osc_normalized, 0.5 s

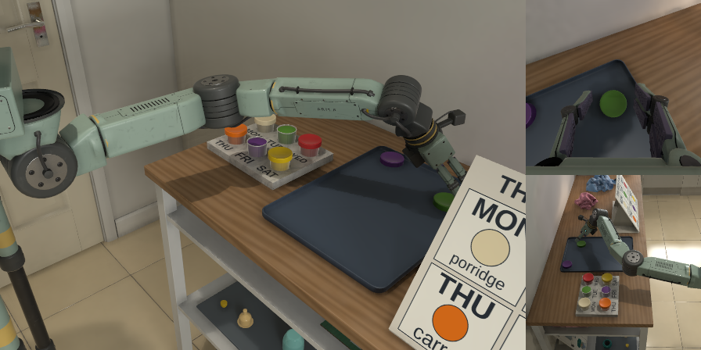R 994 -218 71, 62 -8 -78, -13 -99 0, 68. Base. Camera 293 -852 629, 33 77 -54, 92 -40 0

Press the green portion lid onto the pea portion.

[-0.001, -0.003, -0.041, -0.002, -0.012, -0.011, -0.13, 0.000, 0.000, 0.000]
